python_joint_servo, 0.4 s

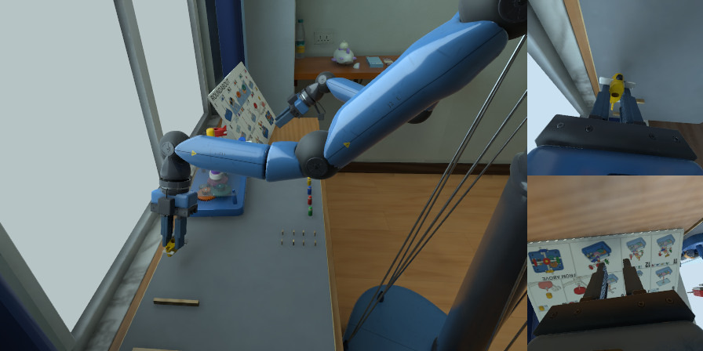R joints 13 11 89 32 -63 -44, 647 -237 968, 68 33 -66, -44 90 0, 30. L joints 13 35 59 -24 -93 88, 606 428 947, -8 40 -91, -98 -21 0, 22. Torso joints 778. Base. Camera 132 819 1502, 41 -73 -55, -88 -47 -4
right.servo_j([0.225, 0.199, 1.554, 0.564, -1.098, -0.775])
right.gripper.move(0.030)
left.servo_j([0.223, 0.613, 1.023, -0.421, -1.622, 1.536])
left.gripper.move(0.022)
torso.move(0.778)
base.move(0.000, 0.000, 0.000)

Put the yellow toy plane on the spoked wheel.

right.servo_j([0.226, 0.198, 1.555, 0.564, -1.099, -0.775])
left.servo_j([0.212, 0.555, 1.229, -0.382, -1.653, 1.208])
left.gripper.move(0.000)
